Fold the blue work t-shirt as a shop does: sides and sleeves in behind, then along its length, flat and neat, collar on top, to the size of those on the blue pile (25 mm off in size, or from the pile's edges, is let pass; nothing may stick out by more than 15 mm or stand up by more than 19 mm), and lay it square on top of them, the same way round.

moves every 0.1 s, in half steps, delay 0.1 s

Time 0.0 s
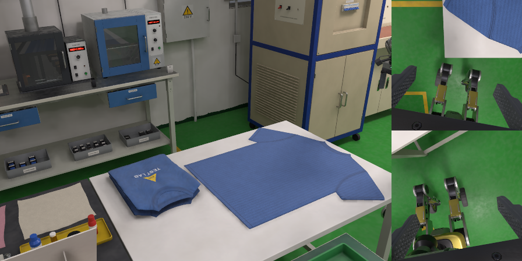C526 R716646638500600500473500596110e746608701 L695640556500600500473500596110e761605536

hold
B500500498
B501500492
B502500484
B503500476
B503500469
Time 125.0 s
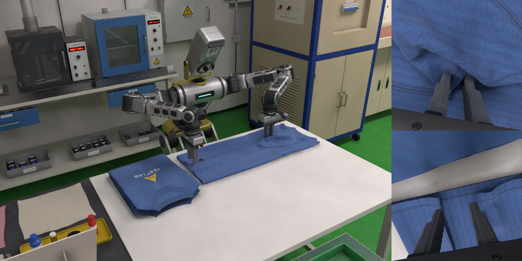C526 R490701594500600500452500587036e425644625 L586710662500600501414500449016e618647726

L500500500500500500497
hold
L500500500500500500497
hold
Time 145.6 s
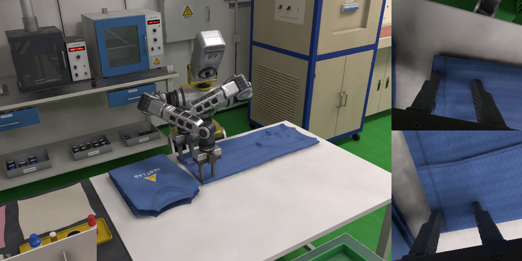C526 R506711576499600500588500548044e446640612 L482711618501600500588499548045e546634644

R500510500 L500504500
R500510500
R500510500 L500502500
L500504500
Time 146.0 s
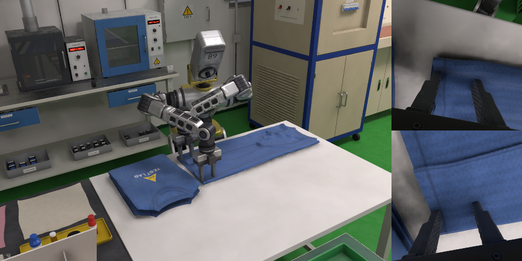C526 R506712575500600500588501548044e446641612 L482711618501600500588499548045e546634644

hold
hold
L500502500
L500504500
hold
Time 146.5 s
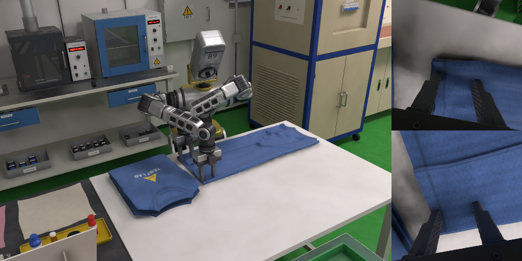C526 R506712575499600500588501548044e446641612 L482712618501600500588499548045e545634644

hold
hold
L500504500
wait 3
R500508500502500499497 L500504500500500500497
R501508502502500499508 L503504501
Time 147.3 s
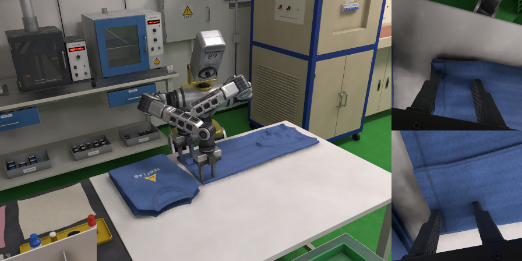C526 R506712575499600500588501548044e446641612 L482712618500600500588500548044e545634644

R504508502500500500497 L506502501500500500497
R505508504 L506504501
R505508504502500499497 L506504501500500500497
R505508504502500499500
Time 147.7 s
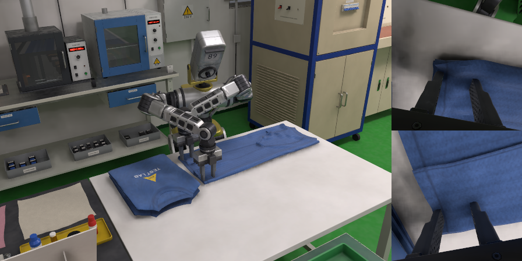C526 R506712576500600500588501548036e446641612 L483712619500600499588500548036e547634644

R504508502502500499497 L506504501502500499497
R505508504 L506506501
R504508502502500499497 L506506501500500500497
R505508504 L506506501
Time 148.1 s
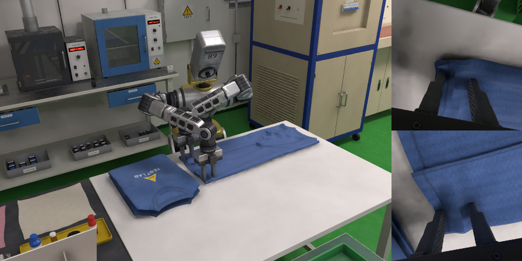C526 R507712576500600500588500548030e446641612 L483712619500600500588500548031e547634644

R504508502500500500497 L506506501502500499497
R505508504 L506504501
R504508502502500499497 L506506501500500500497
R505508504 L506506501
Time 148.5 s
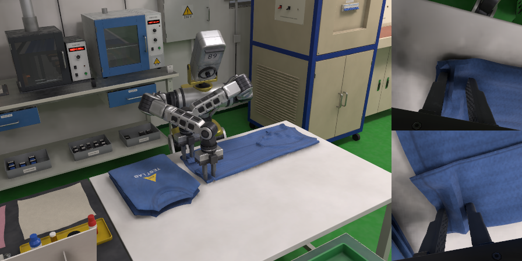C526 R508712577500600499588501548025e447641612 L484712619500600500588500548025e548633644

R504508502502500499497 L506504501501500497497
R507508503 L506506501
R504508502501500502497 L506506501500502500497
R504508502 L507506503
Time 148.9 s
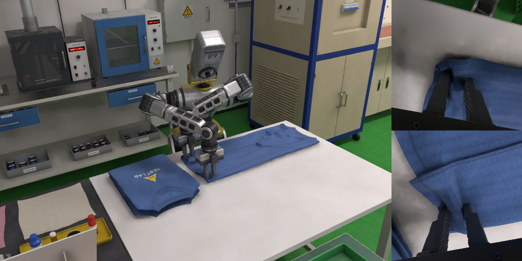C526 R508712577500600500588500548019e447641612 L485712620500600500588500548020e548633644

R504508502502498499497 L506506501500500500497
R504508502
R504508502502500499497 L503506501502500499497
hold
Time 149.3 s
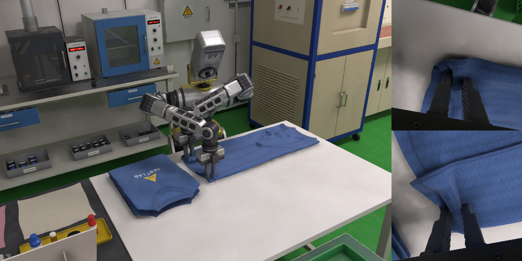C526 R509712577500600500588500548015e448641612 L486712620500600500588500548015e549633644

R501510502500500500497 L503506501500500500497
hold
L503506501502500499497
hold
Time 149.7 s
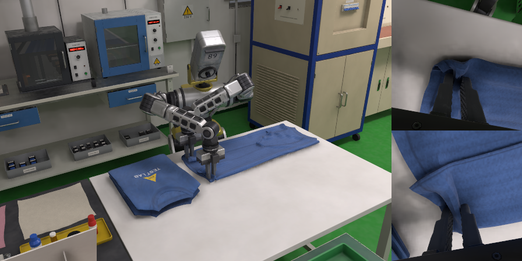C526 R509712577500600499588501548013e448641612 L486712620500600499588501548010e550632644

L502508499500500500497
hold
L502506499
hold
R500508500503500501496 L502506499501500497497
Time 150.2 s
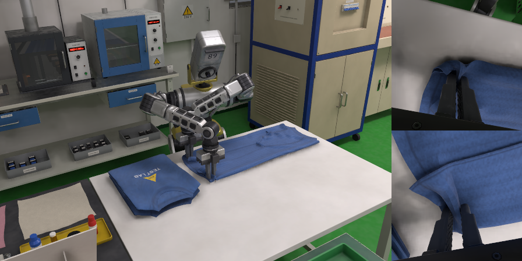C526 R509712577500600499588501548013e448641612 L486712620499600500588501548005e550632644

R500508500503500501504
R500510500502500499504
R498508501500500500504
R498508501500500500504
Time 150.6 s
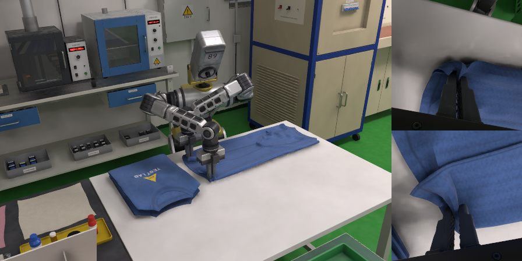C526 R509712577500600500588500548008e448641612 L486712620500600500588500548004e549633644

L502506499500500500504
hold
hold
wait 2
L499498498500500500536
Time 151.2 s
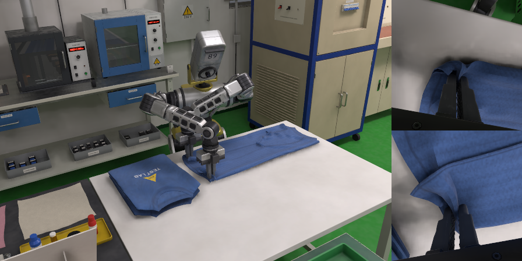C526 R509712578500600499588500548008e448641612 L486712620500600500588500548004e549632644

L496494498502502499500
L492494495
L490498495
L489498493
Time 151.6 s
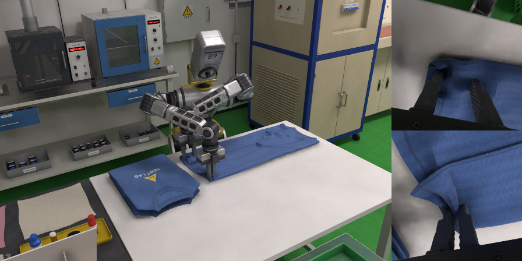C526 R509712578500600499588500548008e448641612 L485711620500600500588500548040e548633644

L487500494
L491500494
hold
hold
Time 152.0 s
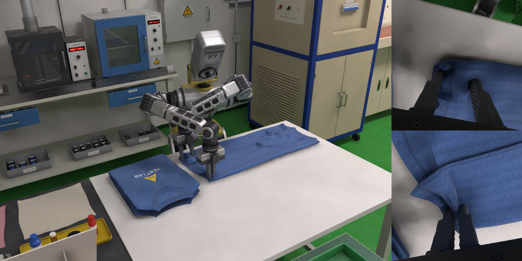C526 R509712578500600499588500548008e448641612 L483711619500600500588499548040e546634644

L500500500
hold
L497502499502500496500
L496504498503498493500
hold
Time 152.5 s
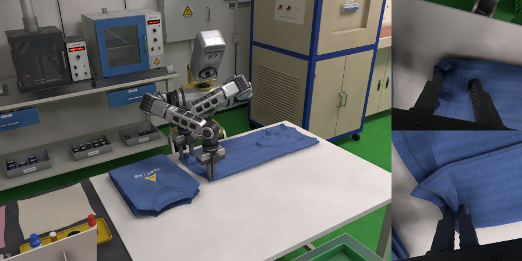C526 R509712578500600499588500548008e448641612 L483711618502600501588498548040e546634644

hold
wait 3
L501502497
hold
hold
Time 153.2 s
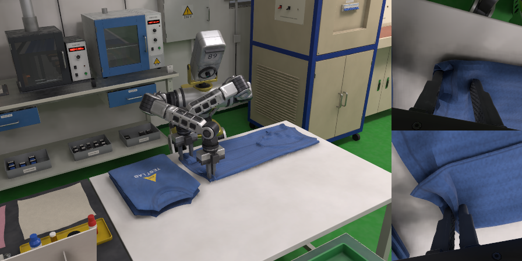C526 R509712578500600499588500548008e448641612 L482712618503600502587496548040e544635644

hold
L499502498
L499504498
L500504500
L500504500
L500504500
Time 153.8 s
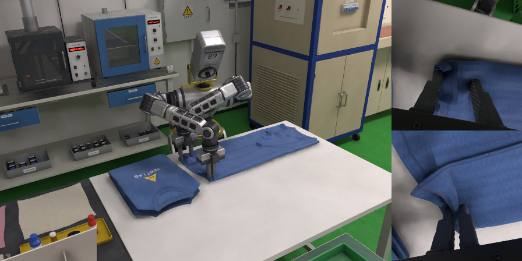C526 R509712578500600499588500548008e448641612 L482712618503600502587496548040e544635644

hold
L500504500
L500506500
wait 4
L500506500502500499497
L503504501502500499496
